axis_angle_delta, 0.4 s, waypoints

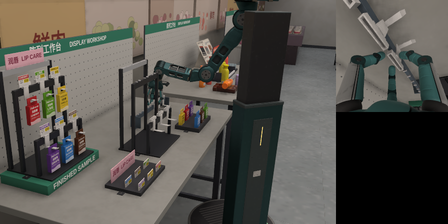R 405 374 73, 2 17 -98, -97 24 2, 38, tips 0 -27 153, 24 14 153, -23 13 153. Base. Camera -1509 1091 700, 87 -37 -32, -39 -92 3

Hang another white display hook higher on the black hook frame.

position: 0.2 0.2 -0.6; rotation: 0.48 -0.77 -0.42 0.1; gripper: 1.8; thumb: 0.0 0.9 -0.2; index: -0.8 -0.4 -0.3; middle: 1.0 -0.6 -0.3
base: 0.0 0.0 0.0
